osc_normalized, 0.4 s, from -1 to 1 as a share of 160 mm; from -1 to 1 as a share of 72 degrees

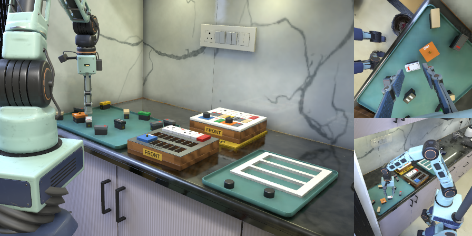R 494 58 78, 0 0 -100, 91 41 0, 52. Base. Camera -719 -489 421, 94 18 -28, 19 -98 3

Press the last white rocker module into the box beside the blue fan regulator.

[-0.003, 0.002, -0.151, 0.000, 0.000, 0.000, 0.24, 0.000, 0.000, 0.000]
